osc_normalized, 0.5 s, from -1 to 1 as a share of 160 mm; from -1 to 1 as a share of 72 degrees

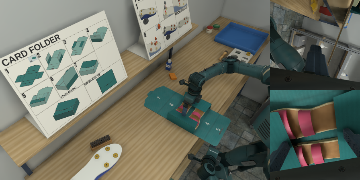R 412 -169 851, 1 3 -100, -30 -95 -3, 110. L 245 -16 772, -16 -91 -38, -6 -37 93, 0. Base. Camera 432 656 1760, 24 -66 -71, -94 -34 0

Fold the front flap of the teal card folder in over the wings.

[0.000, 0.000, 0.000, 0.000, 0.000, 0.000, -1.00, 0.022, -0.041, 0.479, 0.000, 0.000, 0.000, 1.00, 0.000, 0.000, 0.000]
